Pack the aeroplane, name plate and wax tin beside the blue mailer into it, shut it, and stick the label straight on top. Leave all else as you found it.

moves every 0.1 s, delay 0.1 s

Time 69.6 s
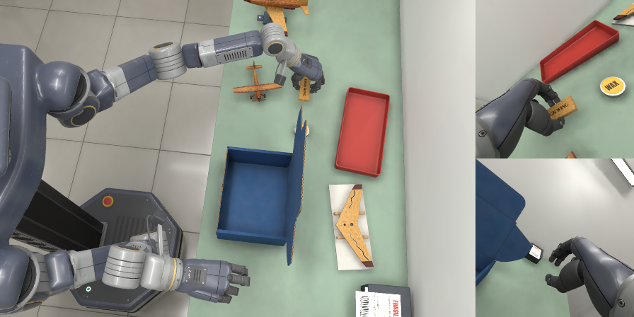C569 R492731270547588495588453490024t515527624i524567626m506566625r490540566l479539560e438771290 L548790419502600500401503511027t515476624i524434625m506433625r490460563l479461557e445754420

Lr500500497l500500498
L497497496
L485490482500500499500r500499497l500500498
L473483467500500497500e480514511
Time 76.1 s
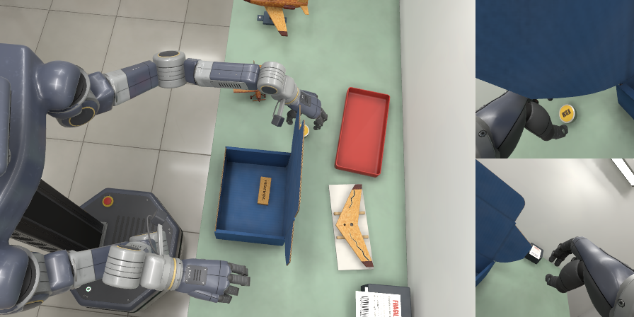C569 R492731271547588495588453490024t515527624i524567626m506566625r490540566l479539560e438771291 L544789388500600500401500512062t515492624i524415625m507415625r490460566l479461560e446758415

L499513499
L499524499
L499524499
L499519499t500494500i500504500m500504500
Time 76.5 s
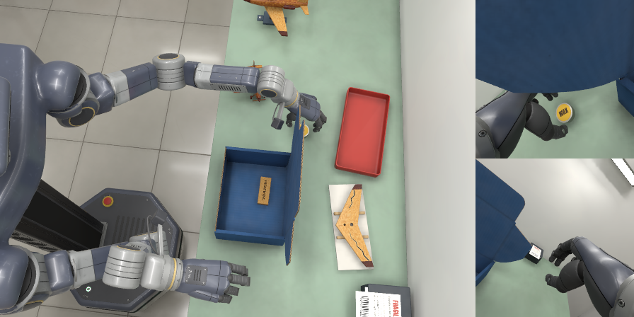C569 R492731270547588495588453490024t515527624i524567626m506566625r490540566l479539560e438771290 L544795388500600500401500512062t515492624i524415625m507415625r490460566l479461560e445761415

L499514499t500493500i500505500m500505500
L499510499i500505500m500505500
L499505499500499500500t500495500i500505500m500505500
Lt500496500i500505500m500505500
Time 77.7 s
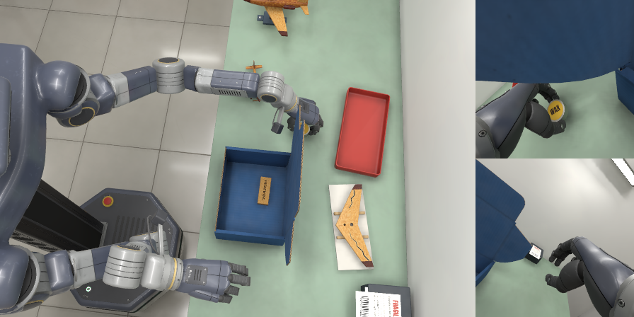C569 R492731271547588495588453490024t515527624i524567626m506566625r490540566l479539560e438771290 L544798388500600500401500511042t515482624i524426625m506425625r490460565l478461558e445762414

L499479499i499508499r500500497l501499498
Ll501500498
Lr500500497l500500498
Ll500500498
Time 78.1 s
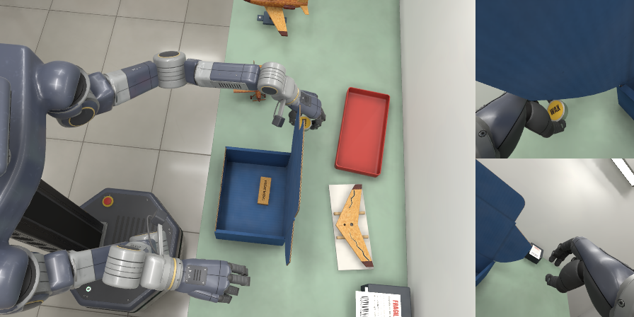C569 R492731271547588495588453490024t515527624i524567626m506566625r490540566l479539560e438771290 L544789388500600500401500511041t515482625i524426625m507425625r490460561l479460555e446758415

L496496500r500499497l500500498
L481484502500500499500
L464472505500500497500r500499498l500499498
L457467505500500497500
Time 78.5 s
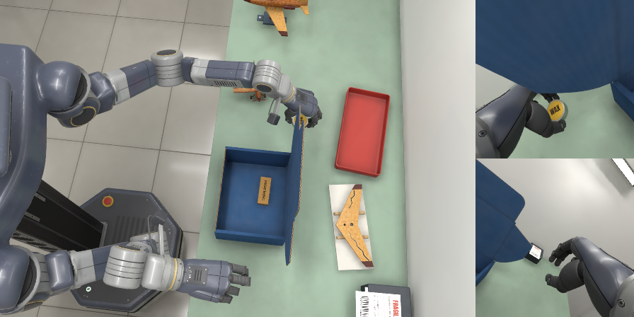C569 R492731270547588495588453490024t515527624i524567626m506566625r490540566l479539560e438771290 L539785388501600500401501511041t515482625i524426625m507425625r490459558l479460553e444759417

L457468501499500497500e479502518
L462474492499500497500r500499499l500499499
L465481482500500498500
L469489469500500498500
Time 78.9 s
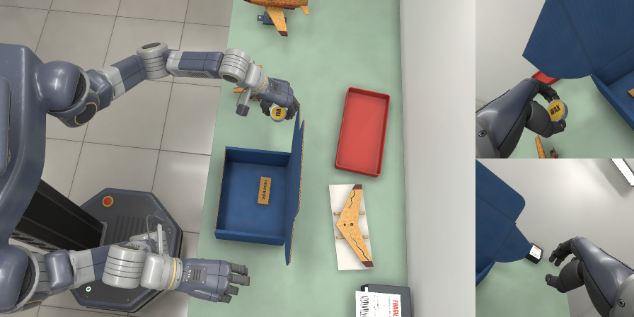C569 R492731271547588495588453490024t515527624i524567626m506566625r490540566l479539560e438771291 L522772387507600499401507511041t515482625i524426625m507425625r490458557l478459551e434761425

L473495460500500498500r499499499
L475498453500501497500e506506491
L476501451499500497500e510505488
L476502450499500498500e514505484
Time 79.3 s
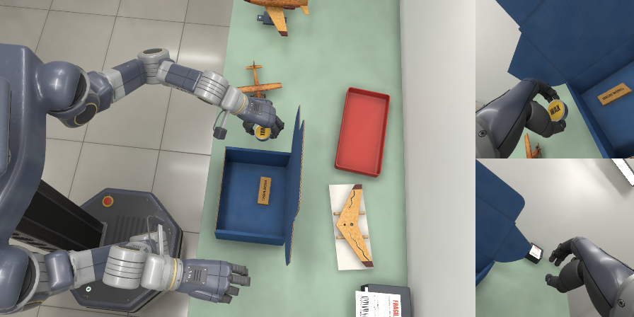C569 R492731270547588495588453490024t515527624i524567626m506566625r490540566l479539560e438771290 L511771369512599499401512511041t515482625i524426625m507425625r490457556l478458551e434765423

L477502450500500498500e517504481
L479506454e516503480
L482512460500500501500e514504481
L487521470500501505500
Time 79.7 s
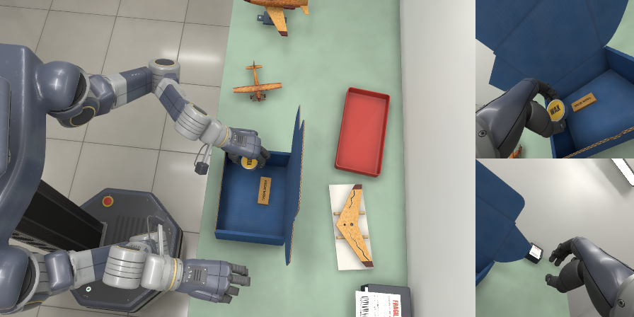C569 R492731270547588495588453490024t515527624i524567626m506566625r490540566l479539560e438771290 L501773349514599499402514511041t515482625i524426625m507425625r489457556l478458551e440767415

L491529480501501508500
L496536489501500508500
L498540496500500507500e489514496
L499536499500500505500e488512500
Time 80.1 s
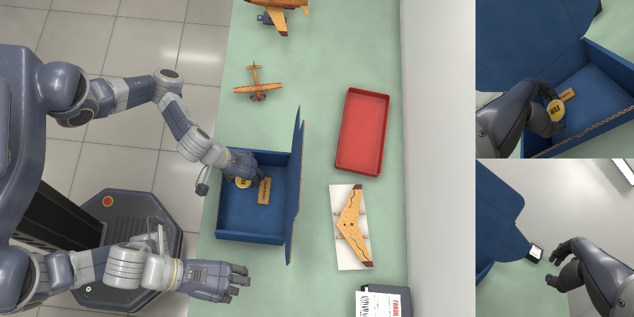C569 R492731270547588495588453490024t515527624i524567626m506566625r490540566l479539560e438771291 L498787341503600500401503511041t515482625i524426625m507425625r489457556l478458551e442771408

L499529500t500489498i500505499m499506499e488511500
L499523500t500496500i500502500m500502500e489510500
L499517500t500501500i500499500m500499500
L499508500t500502500i500498500m500498500
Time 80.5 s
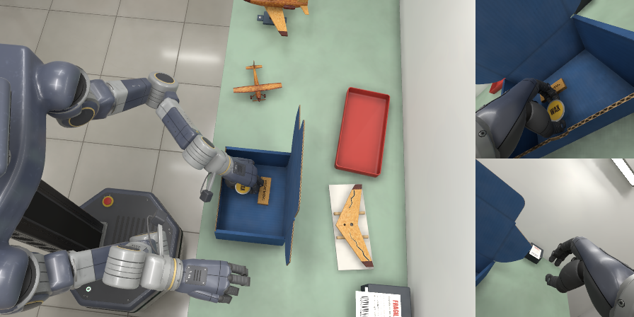C569 R492731270547588495588453490024t515527624i524567626m506566625r490540566l479539560e438771291 L498800341500600500401500511042t515483625i524426625m506425626r489457556l478458551e436776409

Lt500503500i500496500m500497500
L499499500t500504500i500496500m500496500
Lt500506500i500493500m500493500r500500503l501501504
Lr500501504l500501503
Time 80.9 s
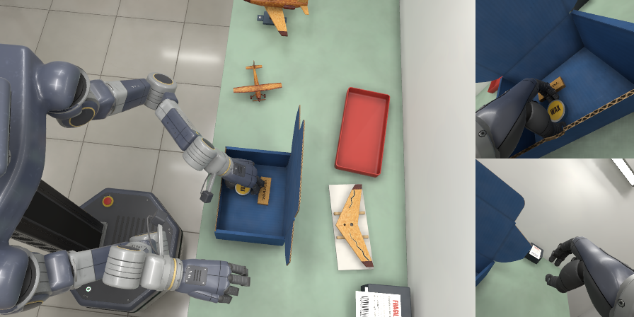C569 R492731270547588495588453490024t515527624i524567626m506566625r490540566l479539560e438771290 L498801341500600500401500511050t515486625i524422625m506421626r489457556l478459551e435777409

Lr501502507l501502506
L499497499t500501500r500501504l500501503
L499485499r500499504l500500503
L499470500500500499500r500500502l500500502
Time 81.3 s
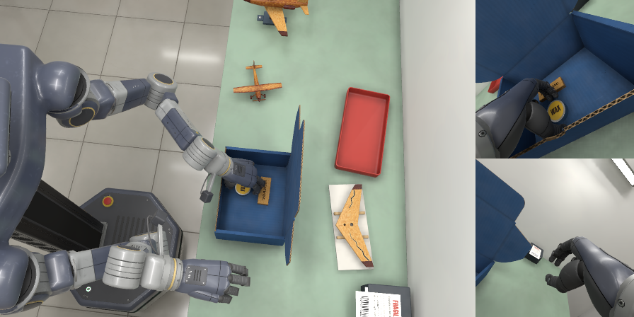C569 R492731270547588495588453490024t515527624i524567626m506566625r490540566l479539560e438771290 L498800341500600500401500511058t515490625i524417625m506416626r490459562l478461557e435777409

L499460500500500496500r500500502l501501502
L498456501500500494500t500496500i500504500m500505500r500501502l501501502e516482503
L499458507499499492500t500489500i500512500m500512500r500501502e510483507
L500463515499499492500t500489500i500512500m500513500
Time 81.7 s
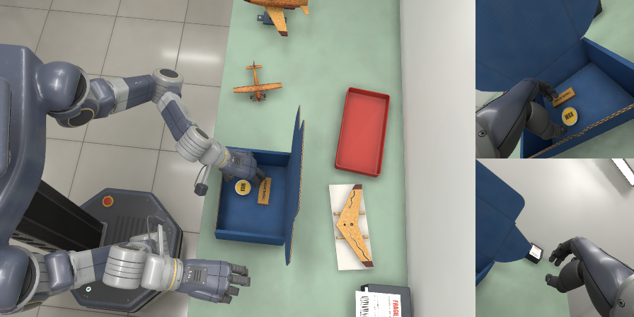C569 R492731270547588495588453490024t515527624i524567626m506566625r490540566l479539560e438771291 L498783341507600499401507511054t515488625i524419626m506419626r490459565l479461559e441771409

L501474526499498494500t500489500i500507500m500506500
L503484536500497497500t500497500i500505500m500505500
L505493545500497500500t500496500e477501522
L506500550500497502500t500498499m500503499e473502523
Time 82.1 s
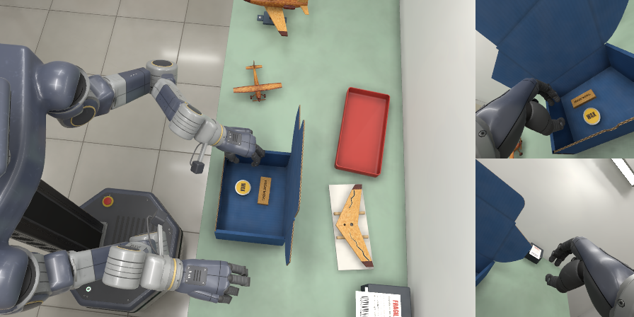C569 R492731270547588495588453490024t515527624i524567626m506566625r490540566l479539560e438771290 L500773355514599499401514508032t515478625i524430626m506430626r490460566l479461560e438769415

L507503553500496503500t501492498i499505499m500505498r500500498l500499499e473503520
L507503553500496503500t500499500i499500500m500501500r500499500l500499500e475502516
L506504552500496503500i500499500r500500501e476501514
L506506551500496503500m500498501r500500501e478501511
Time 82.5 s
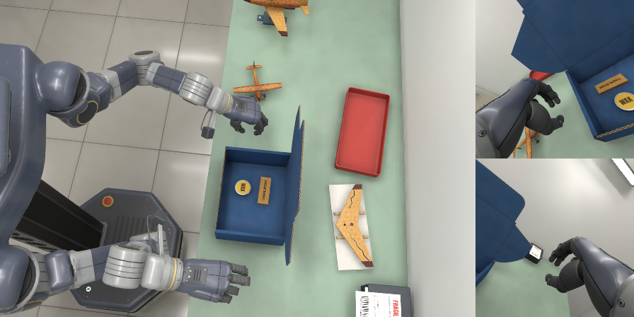C569 R492731271547588495588453490024t515527624i524567626m506566625r490540566l479539560e438771291 L503774379510599499401510502025t515473624i523433625m506433625r490459565l478461559e426770424

L506508551500496502500l501501500e481501509
L506511551501496502500e483501508
L506512551501496503500e486499506
L506512550500496503500e489497505
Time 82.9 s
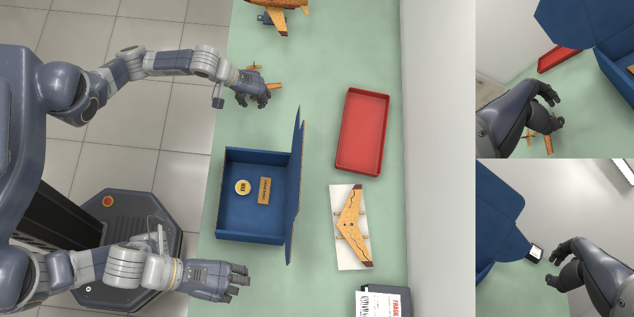C569 R492731271547588495588453490024t515527624i524567626m506566625r490540566l479539560e438771291 L506779402506600500400506496028t515475625i524432625m506432626r490460566l479461559e417770429

L506513550500496503500e492497505
L506513549501496502500e495496505
L505510542501496502500
L503507531
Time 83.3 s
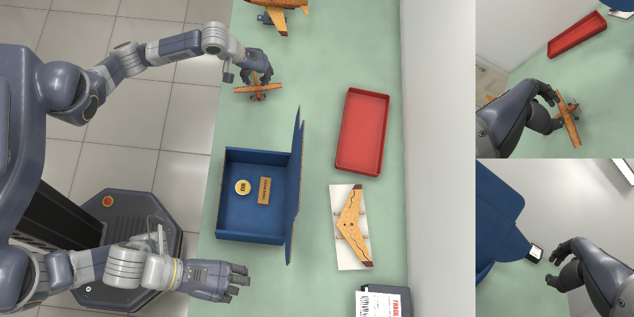C569 R492731271547588495588453490024t515527624i524567626m506566625r490540566l479539560e438771290 L509785424501600500401501490028t515475625i524432625m506432626r490460566l479461559e413769431

L501504516500499501500
L500500504500499500500
hold
hold
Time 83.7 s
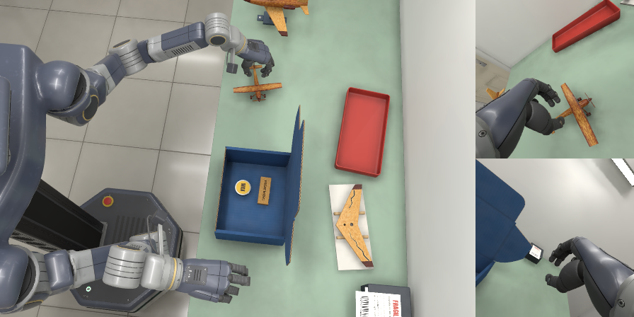C569 R492731271547588495588453490024t515527624i524567626m506566625r490540566l479539560e438771290 L509786431500600500401500488028t515475625i524432625m506432626r490460566l479461559e413768432

L499513499
L499525500t500495500i500504500m500505500
L499526500t500494500i500505500
L499520499t500494500i500505500m500506500
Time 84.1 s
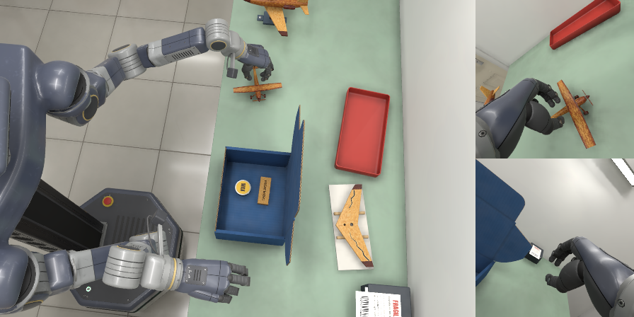C569 R492731271547588495588453490024t515527624i524567626m506566625r490540566l479539560e438771290 L509794431500600500401500488024t515473625i524434625m506434626r490460566l479461559e412771430

L498511499t500495500i500505500m500506500
Lt500495500i500505500m500506500e499499502
L499499499t500495500i500505500m500506500
Lt500499500i500506500m500506500
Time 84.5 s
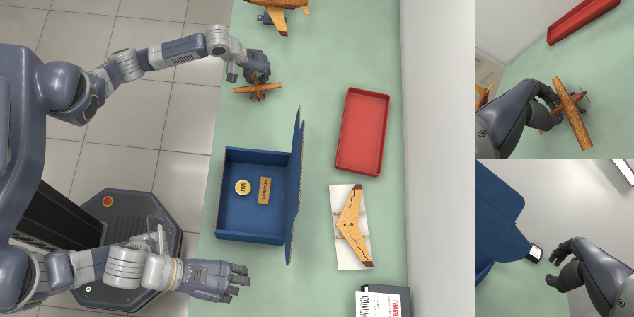C569 R492731271547588495588453490024t515527624i524567626m506566625r490540566l479539560e438771290 L509798431500600500401500488012t515467625i524440626m506441626r490460566l479461559e410773429

Lt500496498i499502499m500502498
Lt501491497i499503498m500503497r500500497l500499498
Lt501489497i499501499m500502498l500500497
L499497499i499503499r500500497
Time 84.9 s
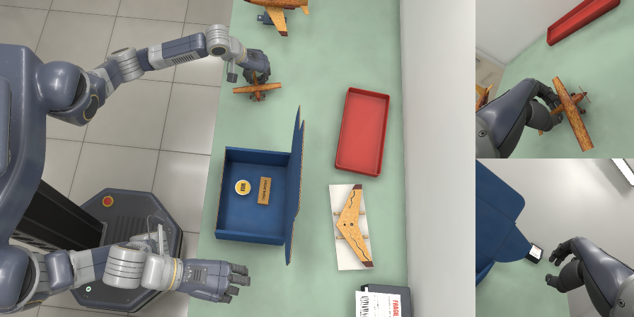C569 R492731271547588495588453490024t515527624i524567626m506566625r490540566l479539560e438771290 L509798431500600500401500488010t515466624i524441625m507443625r490460565l479461558e410773429

L499488499t501492498r500500497l501500498
L499478499i499505498m499504498r500500497l501499498
L499473499
L499475499t500493498r500500497l500500498
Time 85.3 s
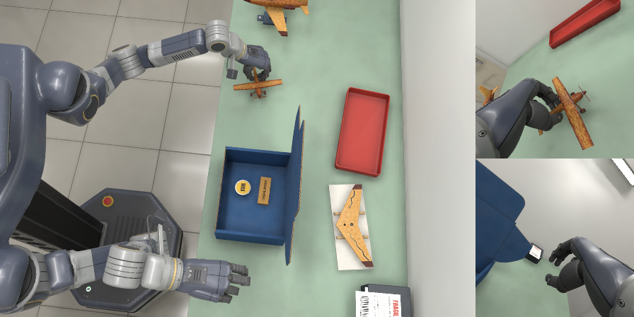C569 R492731271547588495588453490024t515527624i524567626m506566625r490540566l479539560e438771290 L509792431500600500401500488009t515466624i523440625m506442625r490460561l479460555e411771430

L499484500
Li500504499r500499498l500499498
hold
hold
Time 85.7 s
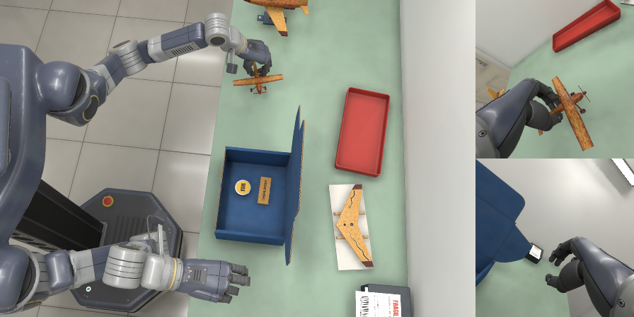C569 R492731271547588495588453490024t515527624i524567626m506566625r490540566l479539560e438771290 L509786431500600500401500488009t515466624i524441625m506442625r490459559l479460553e413768432

L498491477500502499500r499499499l500499499
L497483455500503498500e506500498
L496480448501503497500e510497498
L496480449500503497500
